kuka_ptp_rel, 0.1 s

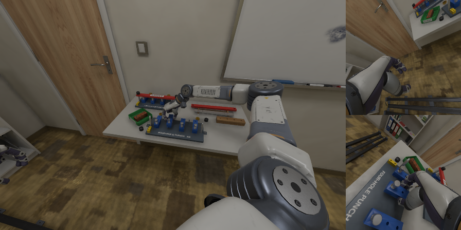R joints 103 73 -117 86 117 -44 -39, 567 -426 48, 0 -1 -100, 78 63 0, 25, tips 14 26 124, 24 66 125, 6 66 125, -10 43 56, -22 42 51. L joints 73 51 -58 102 74 -74 14, 592 202 156, 0 0 -100, -84 54 0, 41, tips 15 -19 124, 24 -75 125, 7 -75 126, -10 -40 66, -21 -39 60. Torso joints 558. Base. Head -41 37. Camera 117 -57 527, 60 -52 -61, -66 -75 0

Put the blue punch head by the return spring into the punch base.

R: PTP_REL {A1 -0.04, A2 -0.06, A3 0.01, A4 -0.06, A5 0.02, A6 0.00, A7 0.00}
R: GRIP(10.5)
L: PTP_REL {A1 -0.01, A2 -0.02, A3 -0.01, A4 -0.08, A5 0.01, A6 0.02, A7 -0.05}
L: GRIP(41.1)
